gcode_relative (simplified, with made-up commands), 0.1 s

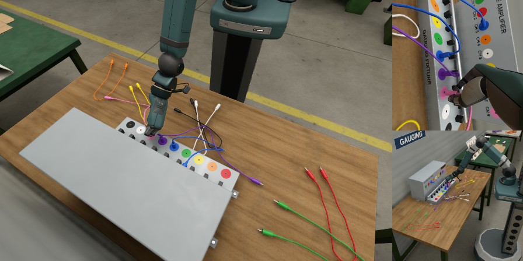R 648 -148 900, 17 -47 -87, 94 35 0, 3, tips 16 34 125, 16 59 126, 7 44 74. Camera 929 135 1447, -51 -20 -83, -35 94 -1

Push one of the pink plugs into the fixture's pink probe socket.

G91 G1 X0.0 Y0.0 Z0.0 A0.0 B0.0 C0.0 S0.0
M100 (thumb) 0.5 4.3 -2.2
M100 (index) 0.6 -4.2 -2.0
